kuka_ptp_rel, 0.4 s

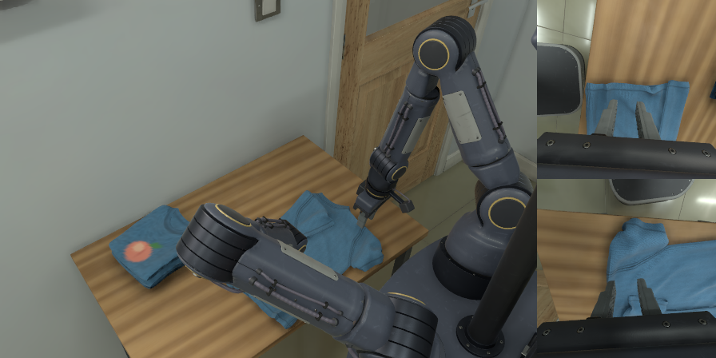R joints -23 41 -25 133 -72 5 75, 354 -182 102, 15 1 -99, 2 100 1, 31. L joints 19 47 30 127 -96 41 -1, 395 151 103, 22 0 -98, 98 -2 22, 26. Torso joints 589. Base. Camera -76 630 1105, 50 -52 -69, -73 -68 -2

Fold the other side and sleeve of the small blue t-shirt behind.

R: PTP_REL {A1 12.98, A2 -5.29, A3 15.89, A4 2.51, A5 14.24, A6 13.03, A7 -15.86}
L: PTP_REL {A1 2.13, A2 -2.10, A3 3.78, A4 1.82, A5 18.32, A6 3.37, A7 -12.01}
